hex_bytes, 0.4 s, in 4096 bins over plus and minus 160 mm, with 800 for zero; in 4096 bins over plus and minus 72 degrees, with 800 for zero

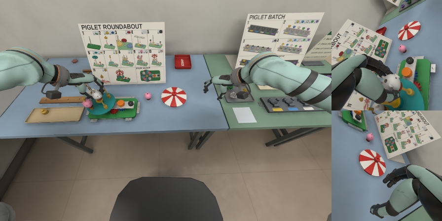R 203 394 340, 0 100 0, -70 0 71, 51, tips 13 8 105, 20 71 105, 5 71 106. L -277 359 310, 2 100 -2, -62 -1 -79, 28, tips 12 -17 105, 20 -58 106, 6 -58 105. Base. Head 1 46. Camera 516, 0 84 54, 100 0 0

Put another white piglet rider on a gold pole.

8008008008008008005FC8008008008008008008008008008008009BC800800800D56800800800800800800800800800800800800800800
